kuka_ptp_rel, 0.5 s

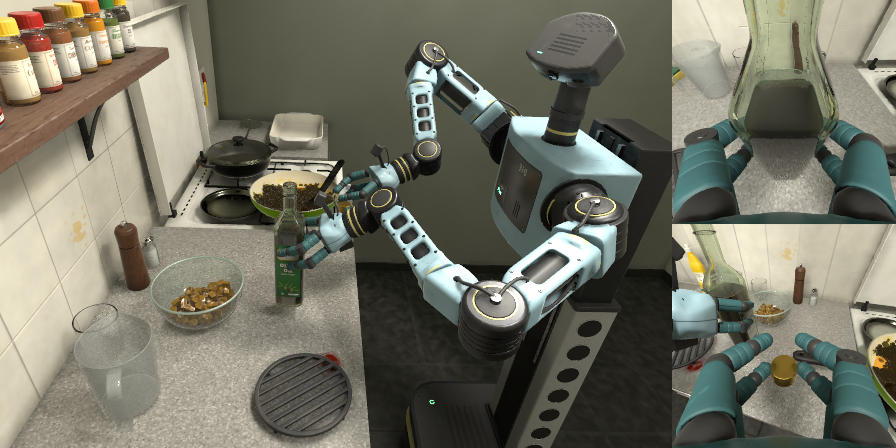R joints 129 31 -127 137 -152 65 27, 494 -38 215, 88 26 -40, 28 -96 0, 22, tips 19 -19 131, 19 19 131, -19 22 132, -19 -22 131. L joints 72 41 -77 114 -159 75 -17, 608 112 174, 87 -4 -49, -5 -100 -1, 54, tips 19 35 130, 19 -35 131, -19 -35 131, -19 35 131. Torso joints 711. Camera 546 878 713, -3 -85 -53, -100 1 4

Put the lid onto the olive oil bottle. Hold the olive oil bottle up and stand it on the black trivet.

R: PTP_REL {A1 14.67, A2 27.87, A3 -3.81, A4 -0.36, A5 33.16, A6 -31.89, A7 -53.31}
R: GRIP(22.0)
R: SET_middle({middle_x 0.0, middle_y -2.9, middle_z -1.8})
R: SET_ring({ring_x 0.0, ring_y 1.2, ring_z 0.0})
L: PTP_REL {A1 0.60, A2 -2.23, A3 -0.90, A4 10.04, A5 3.12, A6 -2.14, A7 -4.04}
L: GRIP(39.0)
